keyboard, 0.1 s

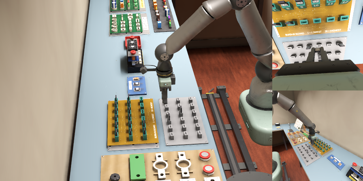R 80 1078 1639, 0 100 0, -4 0 100, 19. Base. Camera 1984, -2 53 85, 100 4 0

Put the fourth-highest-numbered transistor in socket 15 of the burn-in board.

> a15 r1 s8 x19
